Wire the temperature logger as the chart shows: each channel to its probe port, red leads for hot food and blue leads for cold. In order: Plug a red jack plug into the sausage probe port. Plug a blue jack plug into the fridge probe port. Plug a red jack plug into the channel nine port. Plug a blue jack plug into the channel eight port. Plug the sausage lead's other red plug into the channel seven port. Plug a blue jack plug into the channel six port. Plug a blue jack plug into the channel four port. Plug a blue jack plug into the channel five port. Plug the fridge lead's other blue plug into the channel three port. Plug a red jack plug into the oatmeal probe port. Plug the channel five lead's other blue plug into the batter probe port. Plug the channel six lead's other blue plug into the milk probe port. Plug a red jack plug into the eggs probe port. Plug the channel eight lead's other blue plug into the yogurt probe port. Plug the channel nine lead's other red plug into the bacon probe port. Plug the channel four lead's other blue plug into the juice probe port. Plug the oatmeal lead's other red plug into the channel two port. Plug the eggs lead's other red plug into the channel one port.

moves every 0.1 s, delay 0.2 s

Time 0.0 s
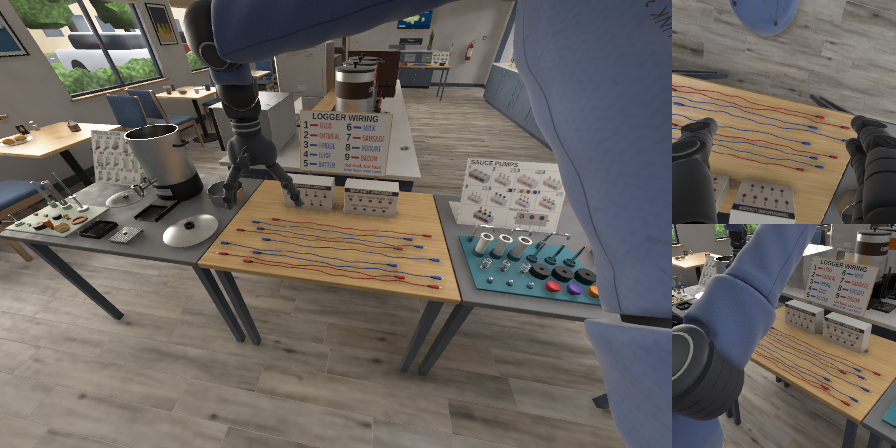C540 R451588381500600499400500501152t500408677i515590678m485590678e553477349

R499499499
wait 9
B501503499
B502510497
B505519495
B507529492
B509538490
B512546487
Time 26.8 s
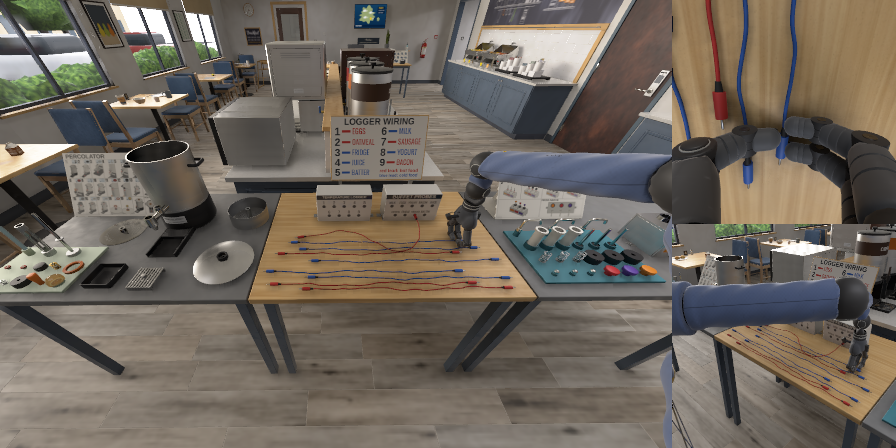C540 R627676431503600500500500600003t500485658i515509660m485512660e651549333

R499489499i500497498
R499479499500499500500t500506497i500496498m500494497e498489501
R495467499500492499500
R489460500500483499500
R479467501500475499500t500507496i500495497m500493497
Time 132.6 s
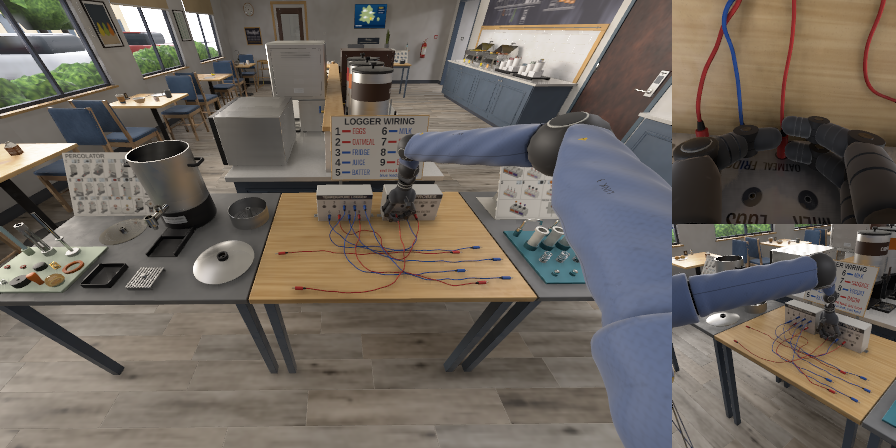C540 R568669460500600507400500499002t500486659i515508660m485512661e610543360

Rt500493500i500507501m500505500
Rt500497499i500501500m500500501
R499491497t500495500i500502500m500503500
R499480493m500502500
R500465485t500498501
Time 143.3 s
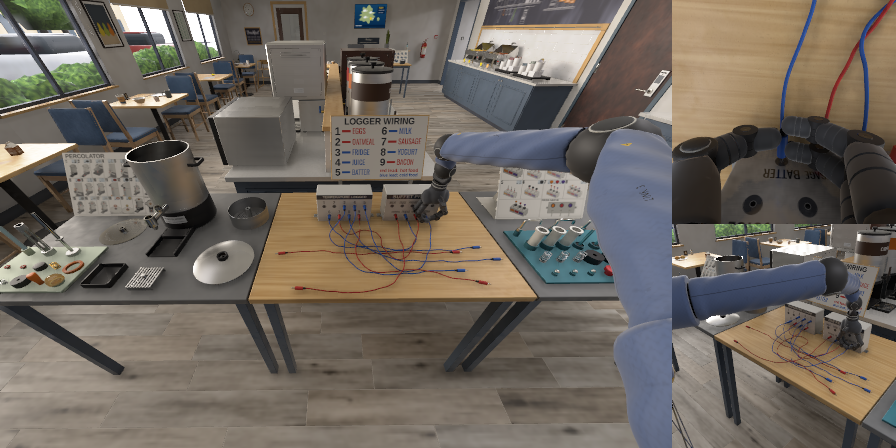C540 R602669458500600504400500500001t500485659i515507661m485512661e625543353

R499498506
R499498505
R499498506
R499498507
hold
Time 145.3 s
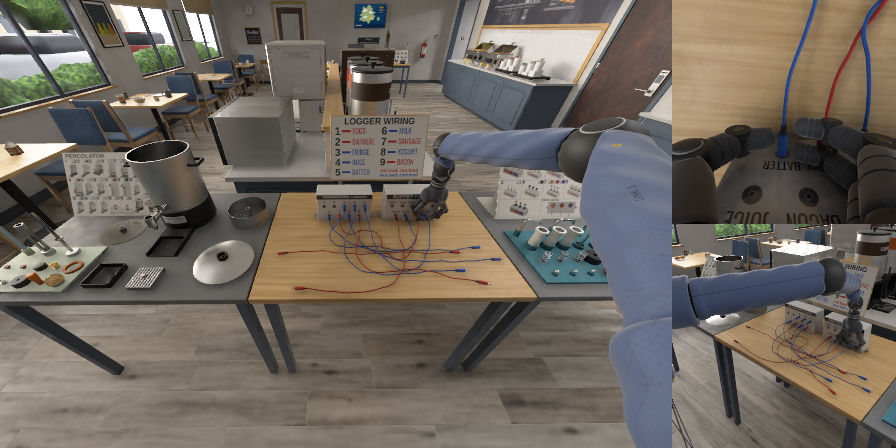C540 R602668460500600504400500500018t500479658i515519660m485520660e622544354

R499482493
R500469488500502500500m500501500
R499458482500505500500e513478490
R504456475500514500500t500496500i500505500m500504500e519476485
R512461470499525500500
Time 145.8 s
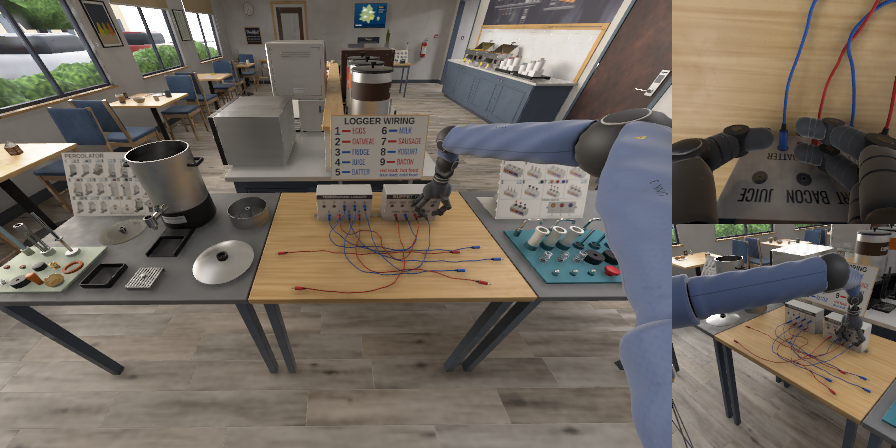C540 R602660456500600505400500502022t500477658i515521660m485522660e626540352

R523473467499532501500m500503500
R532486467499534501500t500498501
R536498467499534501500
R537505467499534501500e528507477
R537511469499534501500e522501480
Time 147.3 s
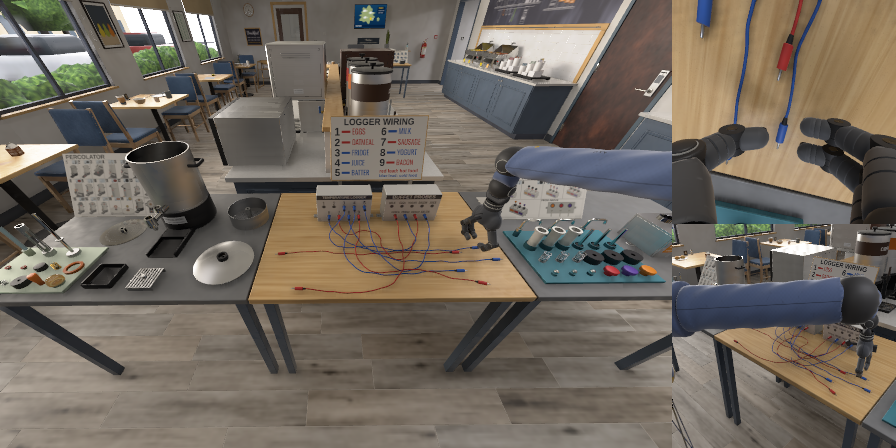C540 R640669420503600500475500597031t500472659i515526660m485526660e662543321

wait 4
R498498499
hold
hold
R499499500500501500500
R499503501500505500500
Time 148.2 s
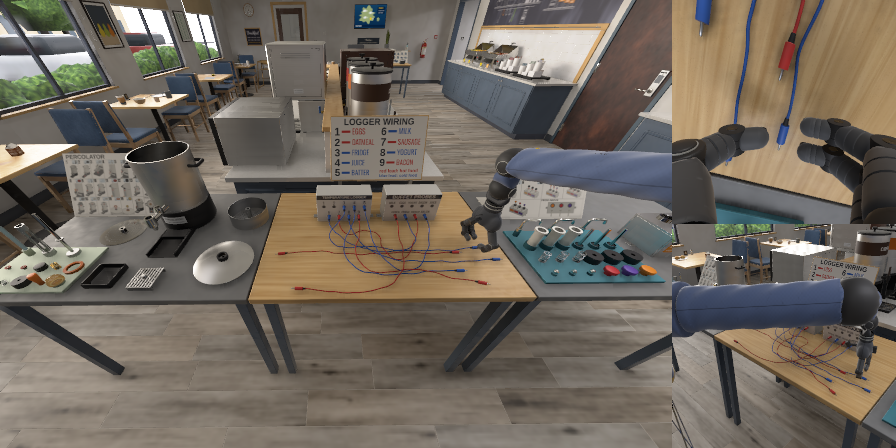C540 R640669420503600501475500597031t500472659i515526660m485526660e663544321

R499508502500510500500t500505500i500496500m500496500
R499511501500512500500t500503499i500499500m500499500
R500511501500512500500t500507497i500495498m500495498
R499508500501507500500t500500499i500499500m500499500
R499506499t500504499i500496499m500496499
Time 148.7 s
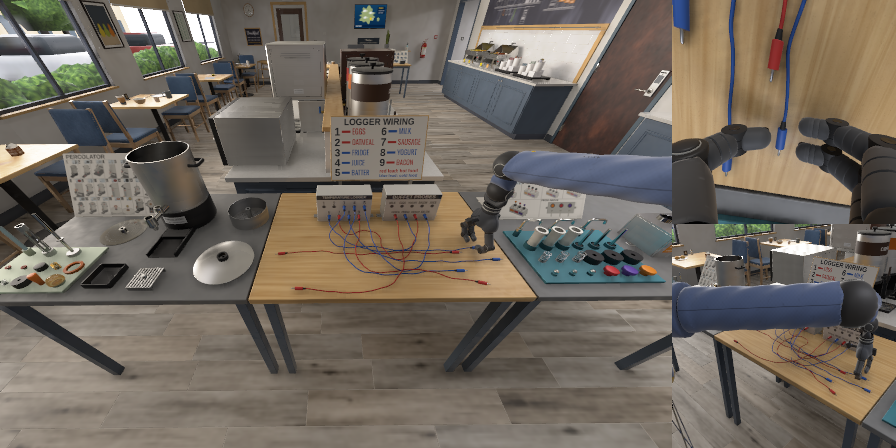C540 R640673421503600500487501599026t500475659i515524660m485524660e662547323

R499503498t500499501i500499501m500499501
R499501499t500501500i500498500m500498500
Rt500501501i500498501m500498501
Rt500504501i500496501m500496501
Ri500496501m500496501
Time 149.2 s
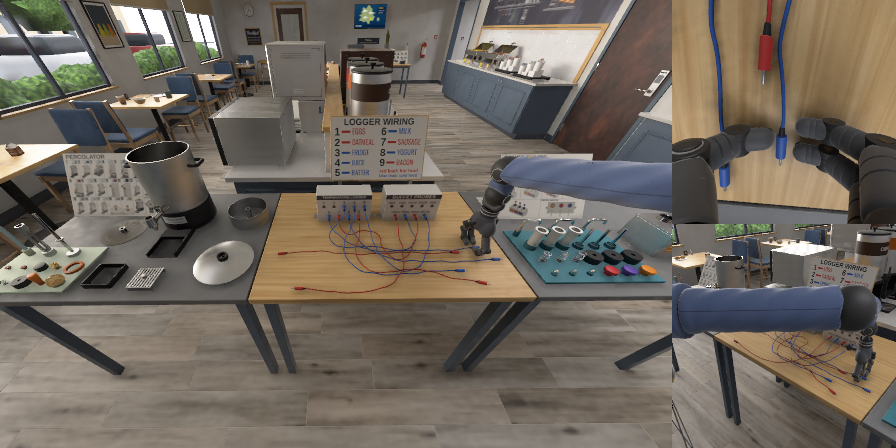C540 R640677421503600500493500600020t500478658i515521659m485521659e661549323

Rt500504500i500495500m500495500
Rt500503500i500495500m500495500
Rt500503500i500495500m500495500
Rt500503500i500495500m500495500
Rt500499500i500495500m500494500
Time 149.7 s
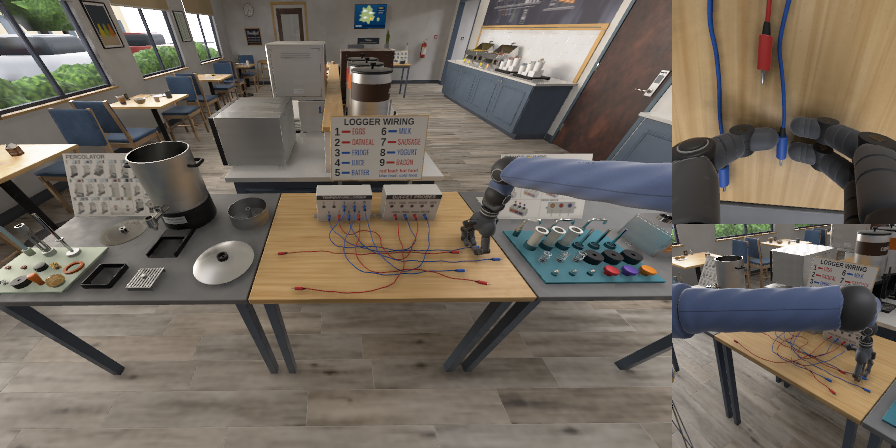C540 R640677421503600500493500600009t500483659i515515660m485515660e661549323

Ri500494500m500500499
Ri500494499m500501499
Ri500494499
Rt500503499i500498499m500498500
Rt500505498i500498498m500496499
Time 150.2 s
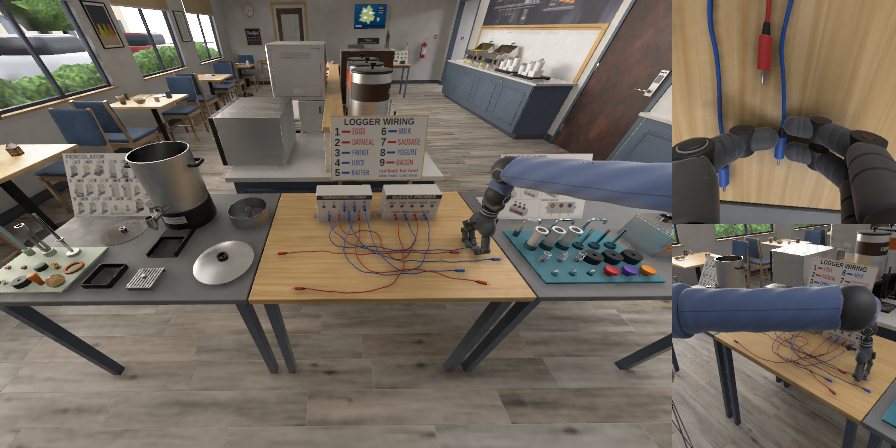C540 R640677421503600500493500600005t500482659i515508661m485512660e661549323

hold
hold
R499488499
R496477500e498490501
R481469505500495499500
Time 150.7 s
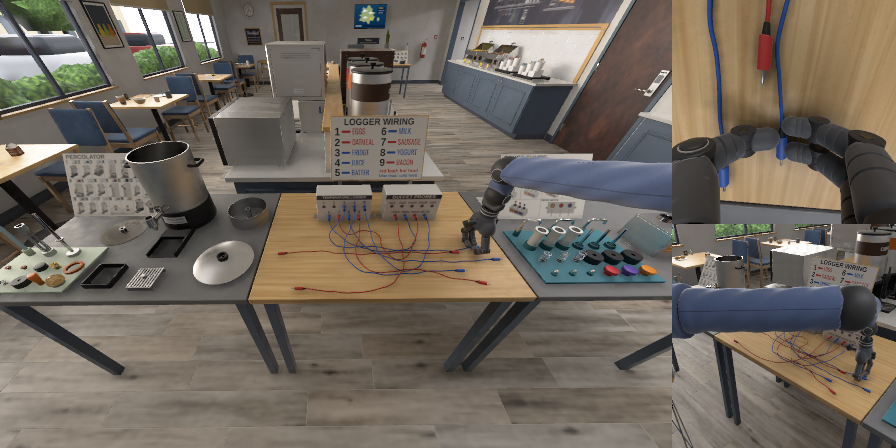C540 R640677421503600500493500600003t500484658i515507660m485512660e661549323

R464467510499487499500
R453468514499477500500t500505498i500496498m500496498
R451473515500468500500m500495498e477485523
R450477515500464499500t500506497e475483523
R449479515500464499500i500495497m500494497e473483523
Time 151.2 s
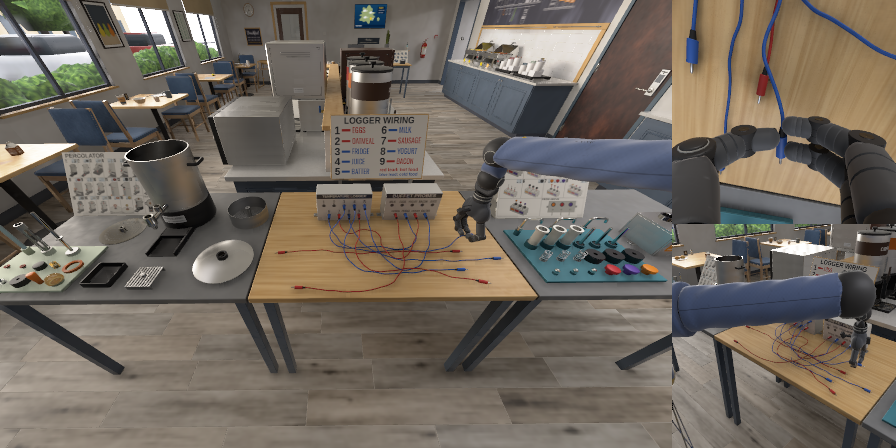C540 R627661425503600501474500597003t500484659i515507660m485511660e657540327

R448483514500464500500t500507497i500494497e472487523
R448485514500464500500m500493497e471490523
R446489513500464500500t500508496m500493496e469490523
R445493513500464500500i500493496m500492496
R444496513501464500500
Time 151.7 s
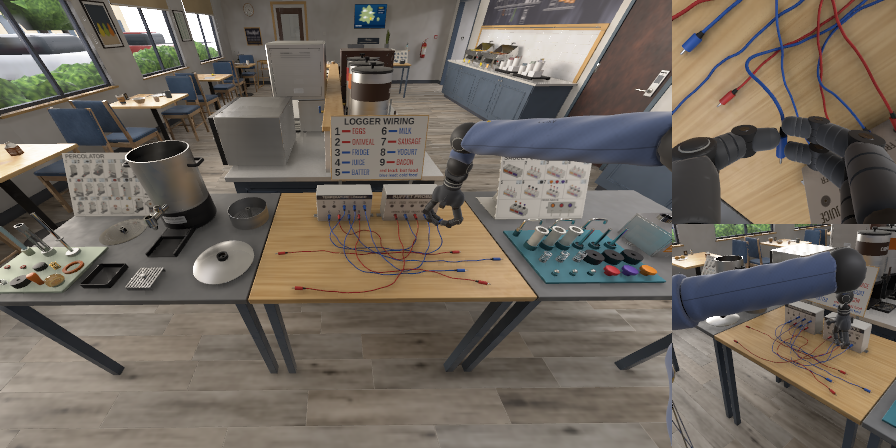C540 R600652434503600503419500558002t500484659i515507660m485511661e643531338

R444499513501467500500t500509495i500492496m500491496
R446502516501478500500e460501525
R452504519500490500500t500510494i500492495m500490495e457503525
R467506523500496500500e462510522
R483507525t500512493i500491494m500489494e471515517
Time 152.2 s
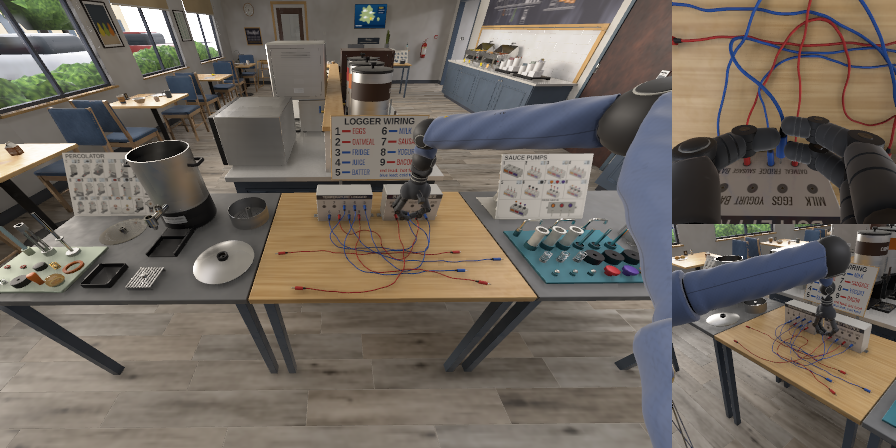C540 R571652442500600505400500503002t500484659i515506660m485511661e624528351

R495506520e480514512
R499502514e487508507
R499500506t500513492i500490494m500488493
hold
hold
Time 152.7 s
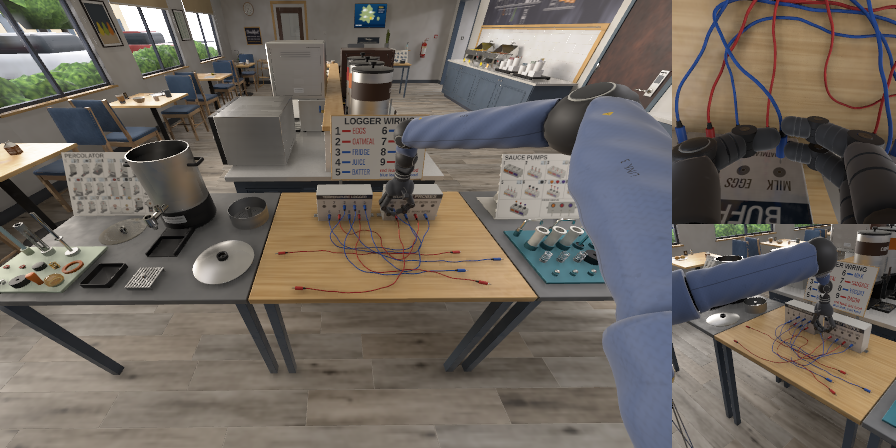C540 R562655453500600504400500499002t500484659i515506660m485511661e610531358

Rt500514491i500489493m500487492
hold
Rt500515491i500488493m500486492
R500499499
R501499499t500516490
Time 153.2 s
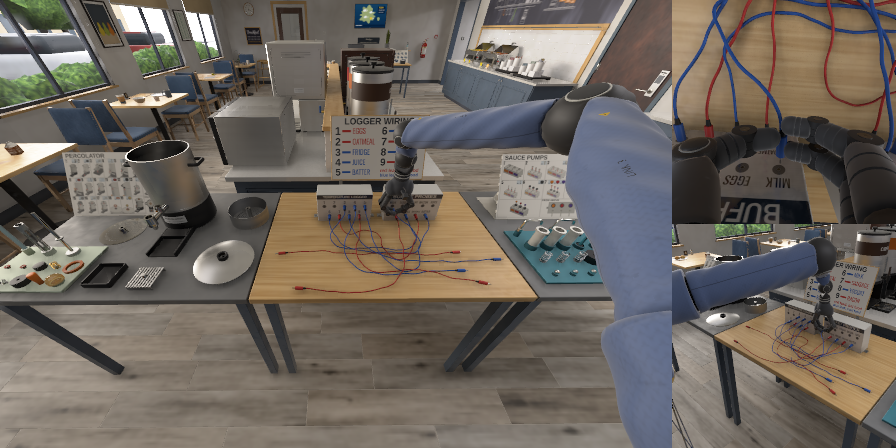C540 R562656454500600504400500499001t500484659i515506660m485511661e610531359

Rt500517489i500487492m500485491
hold
hold
R499498499501500500500t500518488i500486491m500484490
R498498500503501500500
R499497501504501500500
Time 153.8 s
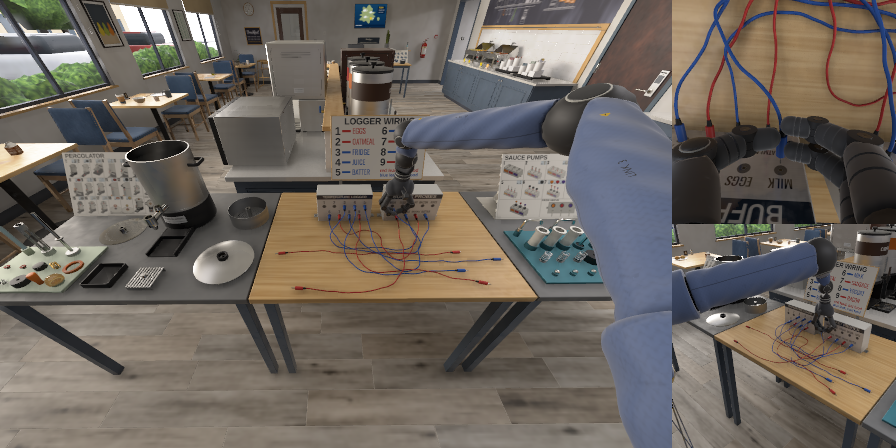C540 R562656454500600504400500499001t500485659i515506660m485511661e610532359

R499498503
R498498504
R498499504
R499498503
R500498503
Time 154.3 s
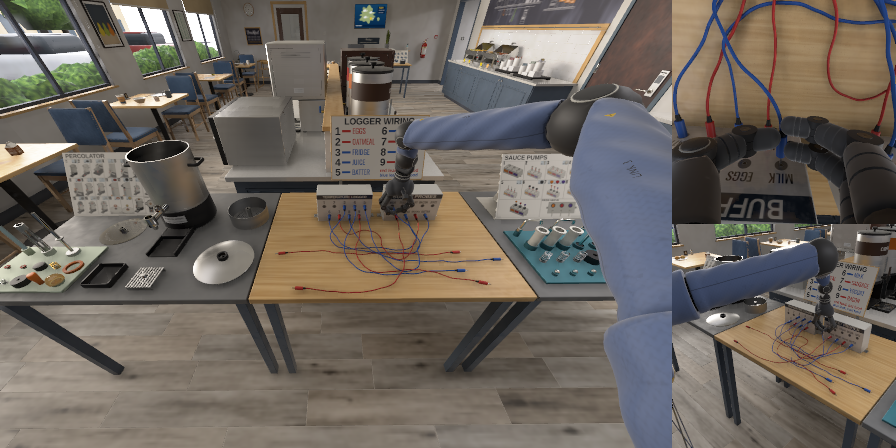C540 R562656456500600508400500500001t500485659i515506660m485511661e611532358

R500498503
hold
hold
R500498501
R500498503
R500498505
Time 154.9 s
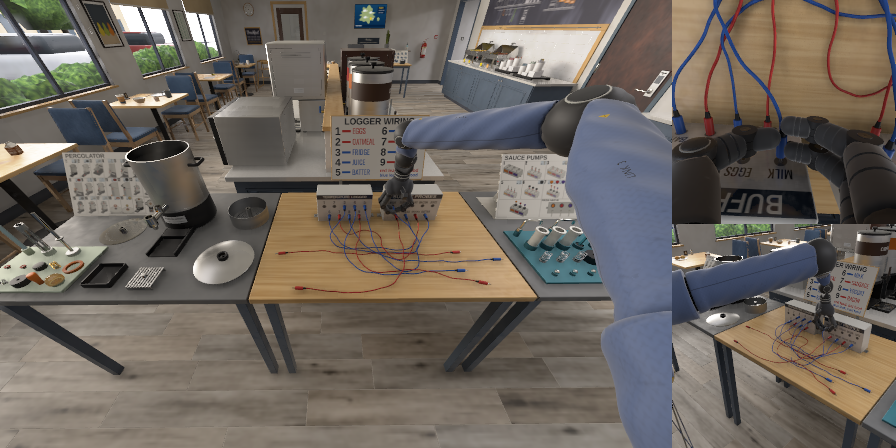C540 R562656457500600508400500500001t500485659i515506660m485511661e610532359

R500498505
R500498506
R500498507
R500498508
R499498503
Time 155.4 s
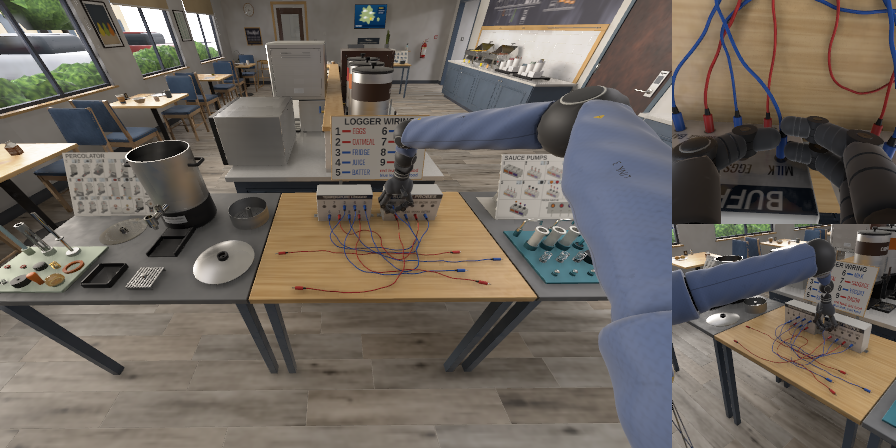C540 R562656459500600508400500500001t500485659i515506660m485511661e609533360

R500498500
R500498499
R500498497
R499498499
R499498502m500484491
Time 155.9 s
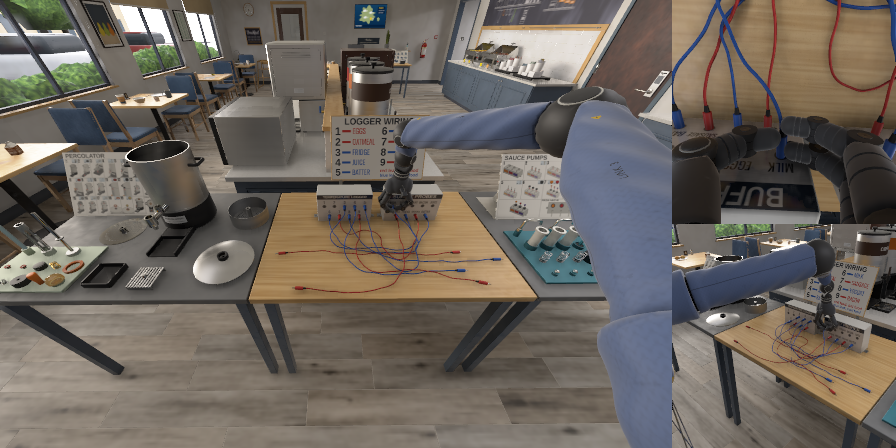C540 R562656460500600508400500500001t500485659i515506660m485511661e608533360

Rt500515490i500489492m500487492
R499498501t500507495i500499496m500496496
R500498500t500498498i500510499m500505498
Rt500495500i500512500m500508499
Rt500493501i500512501m500508500
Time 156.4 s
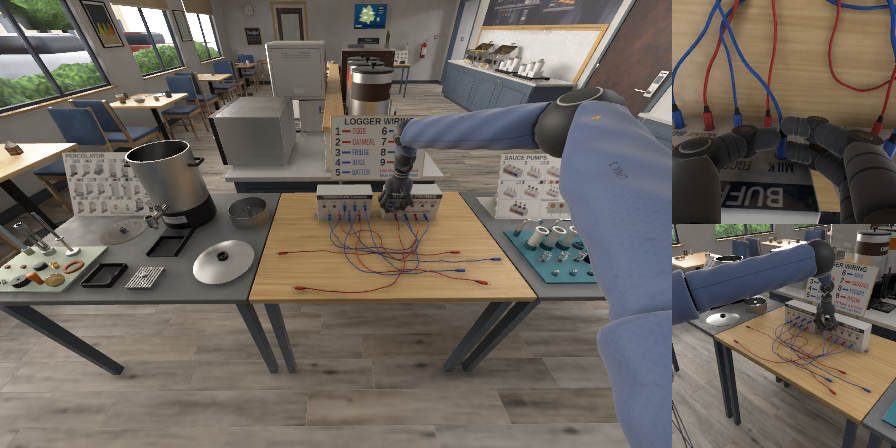C540 R562656460500600508400500500001t500485659i515506660m485511661e608533360

Rt500495501i500507501m500505501
Rt500498500i500502500m500501500
hold
Rt500501500
R498498499
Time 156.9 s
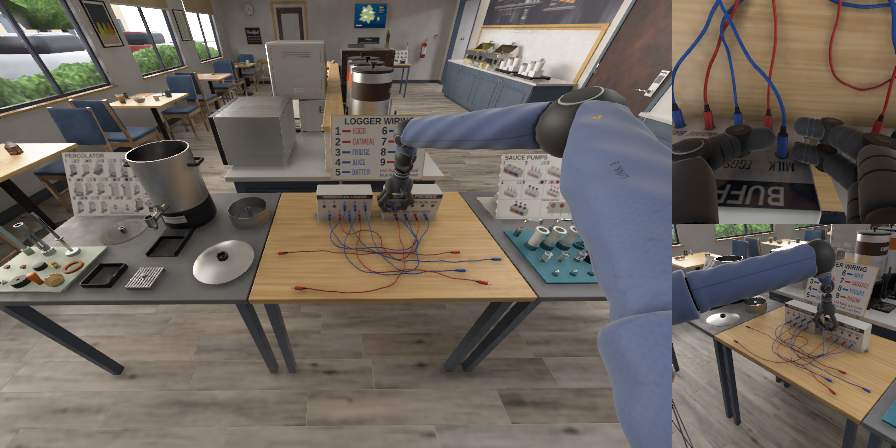C540 R562656460500600508400500500018t500479659i515520660m485520660e608533360

hold
hold
R499496498t500499500i500501500m500501500
R499488494t500497500i500502500m500502500
R500480488
R506476475500503500500e519485489
